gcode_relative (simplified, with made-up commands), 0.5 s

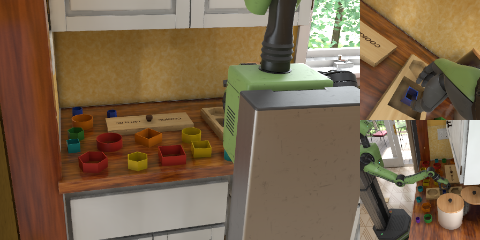R 729 -138 76, 0 0 -100, 100 5 0, 41, tips 15 19 125, 24 75 126, 6 75 125, -10 40 66. Base. Camera -776 372 710, 90 -18 -39, -19 -98 2

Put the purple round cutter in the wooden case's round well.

G91 G1 X-50.3 Y-84.0 Z11.4 A0.1 B0.1 C-13.5 S41.6
